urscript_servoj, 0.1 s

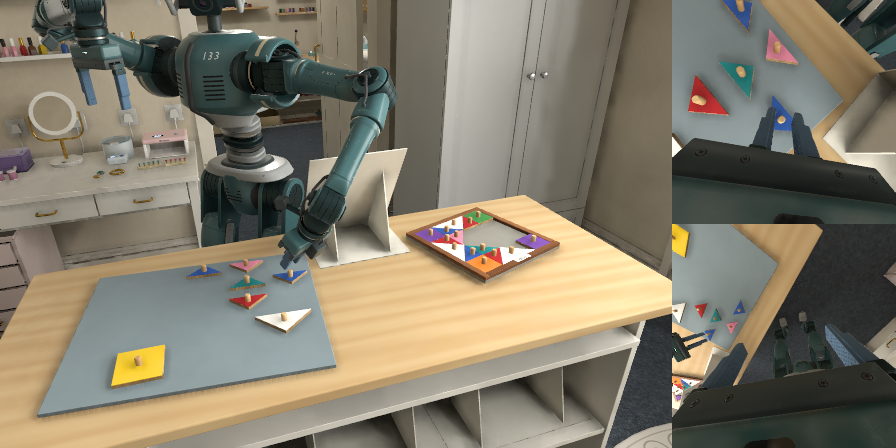R joints 118 10 -91 83 -63 97 -105, 416 18 405, 0 0 -100, 0 -100 0, 110. L joints 89 81 -125 84 -46 66 -119, 336 428 61, -10 -57 -81, -99 17 0, 24. Torso joints 484. Base. Camera 1074 1006 613, -76 -47 -45, -51 86 -4
servoj([2.0672, 0.1766, -1.5830, 1.4551, -1.0916, 1.6977, -1.8353]) # right
rq_move(0) # right
servoj([1.5480, 1.4153, -2.1851, 1.4592, -0.8101, 1.1497, -2.0735]) # left
rq_move(200) # left
set_torso([0.484])
set_base([0.000, 0.000, 0.0000])

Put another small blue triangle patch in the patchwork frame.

servoj([1.5448, 1.4131, -2.1832, 1.4615, -0.8076, 1.1434, -2.0724]) # left
set_base([0.000, 0.000, 0.0002])
